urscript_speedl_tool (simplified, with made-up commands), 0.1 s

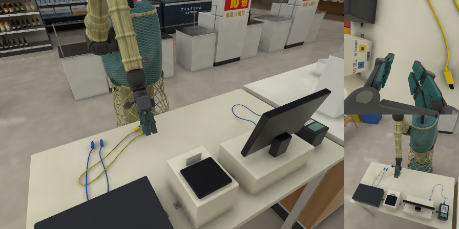R -113 559 671, 21 84 -49, -33 54 77, 45. Base. Camera 1444, -1 58 81, 100 3 0

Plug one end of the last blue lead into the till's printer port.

speedl(in_tool([0.136, 0.016, -0.001, -0.29, 0.42, 0.70]), a=5)
rq_move(139)
set_base([0.000, 0.000, 0.00])
